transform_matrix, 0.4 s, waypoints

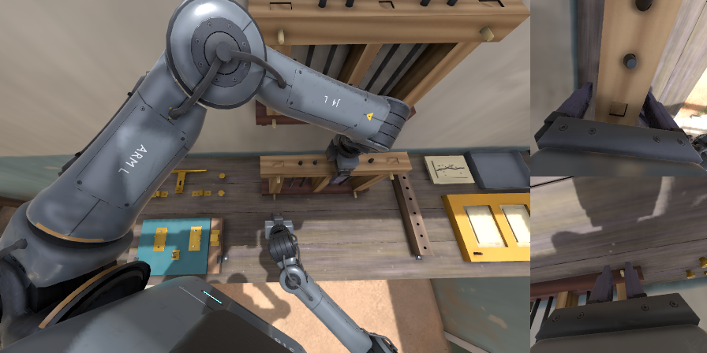R 312 31 69, 45 27 -85, -51 86 0, 24. L 519 -55 261, 0 0 -100, -86 -51 0, 88. Base. Camera 207 26 812, 30 16 -94, 48 -88 0
right matrix: -0.736 -0.507 0.449 0.312 -0.431 0.862 0.266 0.031 -0.522 0.002 -0.853 0.069; gripper: 0.024
left matrix: 0.507 -0.862 0.002 0.519 -0.862 -0.507 -0.004 -0.055 0.004 0.000 -1.000 0.261; gripper: 0.088
base: 0.000 0.000 0.000

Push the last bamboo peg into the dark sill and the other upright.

right matrix: -0.740 -0.501 0.450 0.312 -0.426 0.866 0.264 0.032 -0.521 0.004 -0.853 0.069; gripper: 0.070
left matrix: 0.506 -0.862 0.002 0.520 -0.862 -0.506 -0.003 -0.055 0.004 -0.001 -1.000 0.300
